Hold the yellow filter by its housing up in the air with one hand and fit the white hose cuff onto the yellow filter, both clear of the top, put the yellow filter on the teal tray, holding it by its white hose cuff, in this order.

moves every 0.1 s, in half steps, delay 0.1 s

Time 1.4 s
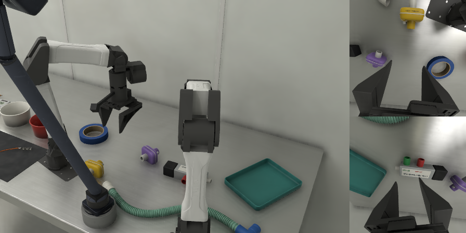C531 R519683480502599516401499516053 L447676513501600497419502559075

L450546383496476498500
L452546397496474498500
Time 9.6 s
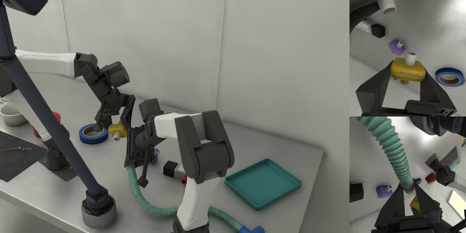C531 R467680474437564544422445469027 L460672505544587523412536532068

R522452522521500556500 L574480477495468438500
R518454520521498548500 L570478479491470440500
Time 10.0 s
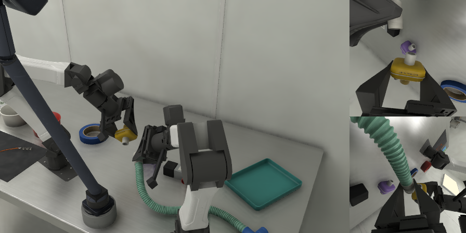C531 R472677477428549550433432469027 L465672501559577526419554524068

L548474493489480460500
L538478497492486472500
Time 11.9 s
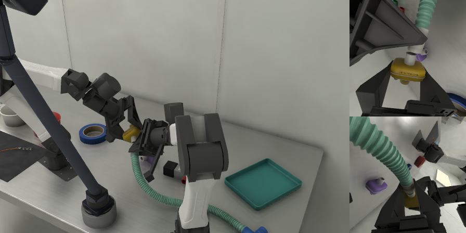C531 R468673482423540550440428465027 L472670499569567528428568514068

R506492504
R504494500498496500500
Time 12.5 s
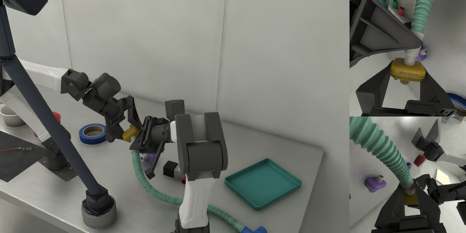C531 R469672484424541550439429465027 L472670499569567528428568514068

R498482524512500498500 L502500484
L502500486494504498500
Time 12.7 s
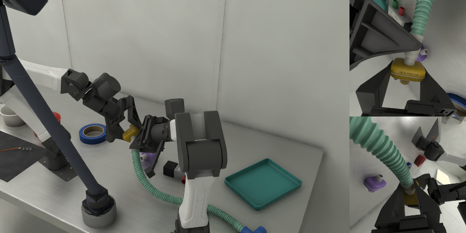C531 R469671485424541550439429465027 L472670499570566528429569514068

hold
hold
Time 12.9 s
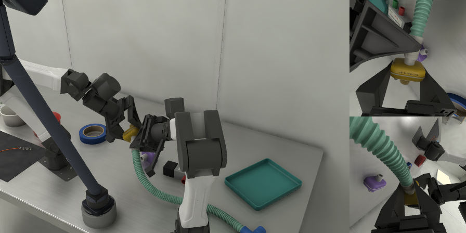C531 R469671486424541550439429465027 L472670499570566528429569514068

R505470540520506498500 L498504470488512502500
R507456562528510498500 L491508452482520504500
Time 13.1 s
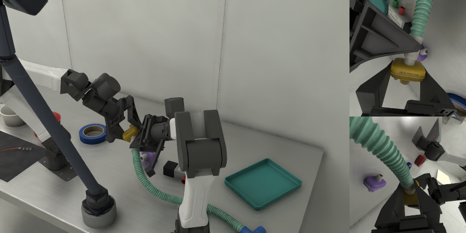C531 R469671486424541550439429465027 L472670499570566528429569514068

R509440578538512497500 L489510438476526506500
R509428590548514497500 L485512424470532508500
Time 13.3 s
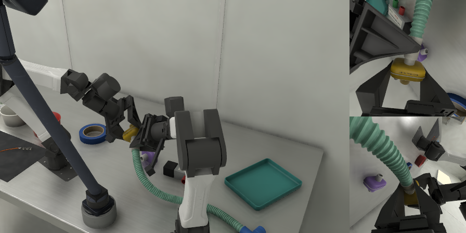C531 R469671487424542550438429466027 L472670498570566527429569515068

R513420594556516499500 L483516416466538509500
R516410600564518499500 L479516406462542509500
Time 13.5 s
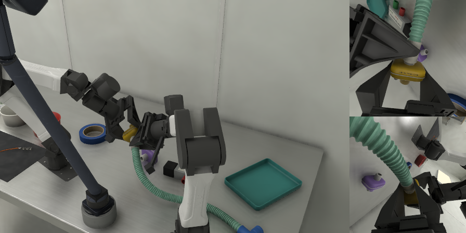C531 R469670488424542550438429466027 L472670498570566526429569515068

R518406604568518501500 L479516402462544509500
R518402604 L476516400462546509500
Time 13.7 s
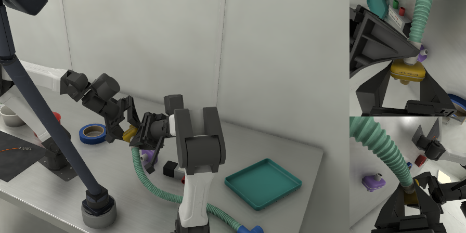C531 R469670489425542551438429467027 L472670498571566526430570515068

R518402604570516501500 L476514400462546511500
hold
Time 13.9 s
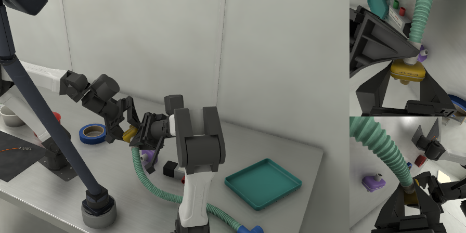C531 R469670489424541550439428466027 L472670497571565525431570515068

hold
R518402602
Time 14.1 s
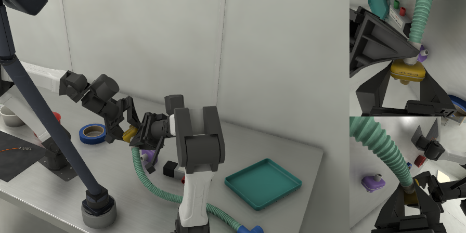C531 R469670489424541550439428466027 L472670497571565525431570515068

R518400604 L474512400
R518392610576522499500 L474512394460548515500
R518382614582524497500 L472512386456550517500
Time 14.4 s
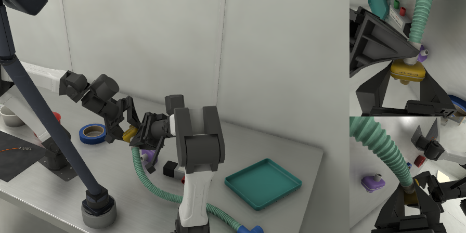C531 R469670489423540550440428466027 L472670497572565525431571515068

R518384612580526495500 L470510390456548519500
R518384614 L472508388
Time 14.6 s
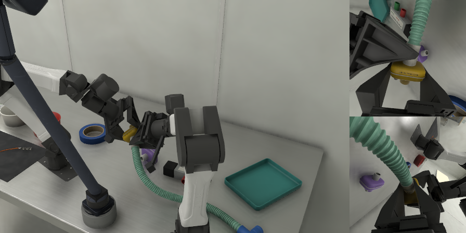C531 R469669490423540550440428465027 L472670497571566524430570515068

R520384614580528495500
hold
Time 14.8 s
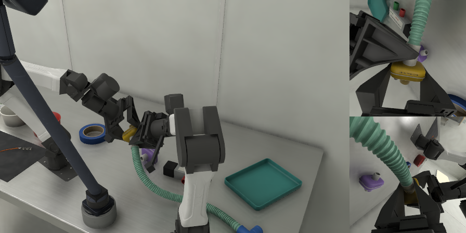C531 R469669490424540551439429465027 L472670497570567524429569515068

hold
R518400602568522495500 L479508404460540513500
R513416592558520495500 L483510418466534511500
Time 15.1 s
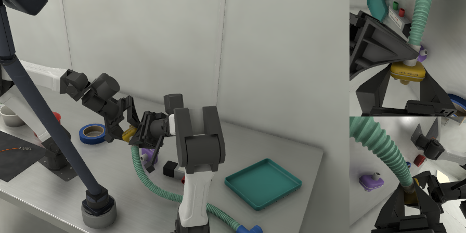C531 R469669490424540551439429465027 L472670497570567524429569515068

R511432578548516495500 L487508432472528508500
R509448564540512497500 L491506446478522506500
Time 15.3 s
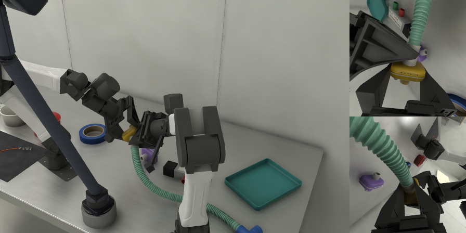C531 R469669490424541551439429465027 L472670497570567525429568515068

R507462550530510498500 L495504458484516504500
R505476534520506500500 L498502472490510502500
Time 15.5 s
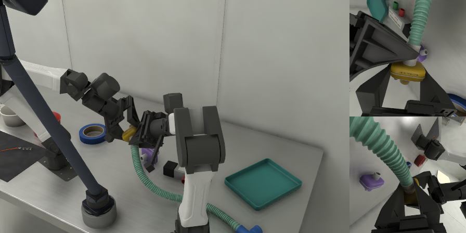C531 R468670489424542550438430465027 L472670497570567525429568515068

R500488518508502500500 L500498488496504500500
R498500502498500502500 L502496504502496498500
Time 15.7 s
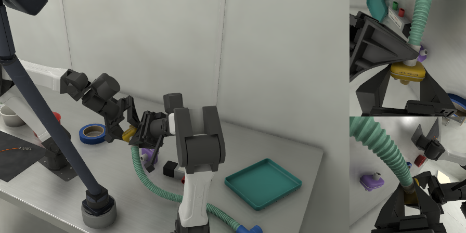C531 R468670489424542550438429466027 L472670497570567526429568515068

R496510482486496502500 L502494522508490498500
R495520466478494504500 L503490534512484496500
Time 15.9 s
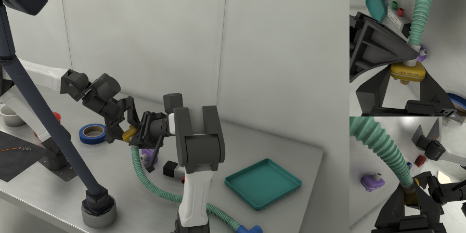C531 R468671488424543548438429466027 L471670498569567528428568515068

R495520462476494504500 L503490536512484496500
R495518466478494502500 L502490530
R498508484490498502500 L502494512506494496500
R502498502500502500500 L502498498500500498500
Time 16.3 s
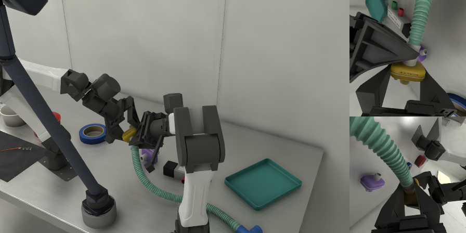C531 R468671488423543548439428466027 L471670499569567529428568515068

R502494508502502500500 L502498496498502498500
L502498496
R502496506
hold
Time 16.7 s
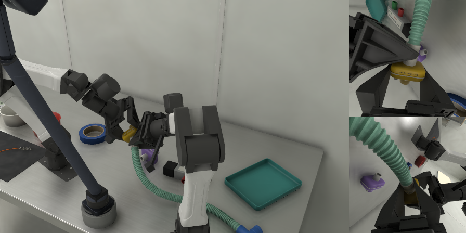C531 R468670488423543548439429466027 L471670499569566528429568515068

L502498498498500500510
hold
hold
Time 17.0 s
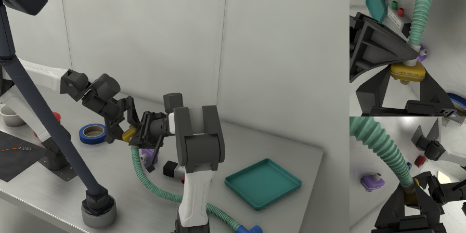C531 R468670488423543548439429466027 L472670498569566528428568515075

hold
hold
hold
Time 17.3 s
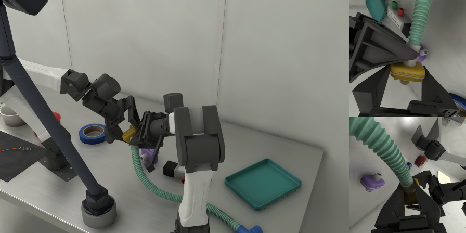C531 R468670488424543548439429466027 L472670499569566528428568515075

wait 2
L498496496
L488486492
L474472488
L458458487
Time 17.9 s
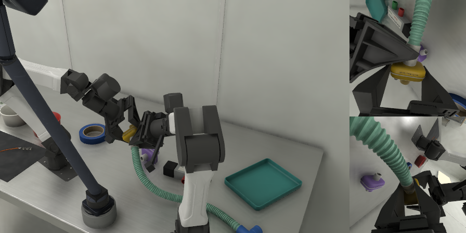C531 R468670488424543548439429466027 L472669498570566528429569515075

R504498504500502500500 L446452489
R518500508494508498500 L442448511
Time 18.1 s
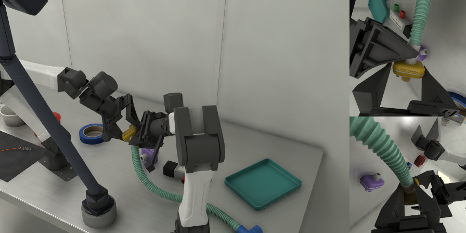C531 R468670488423542548439428466027 L469667496570566526429569516075

R538500511488516494500 L445454535
R562500517480524492500 L451470551
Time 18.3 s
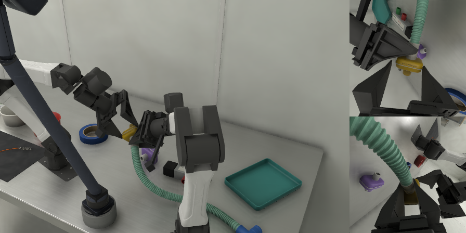C531 R469670489423542548439428466027 L466661495572565525431571516075

R582500519470532490500 L459486547
R594502519464536489500 L468500526
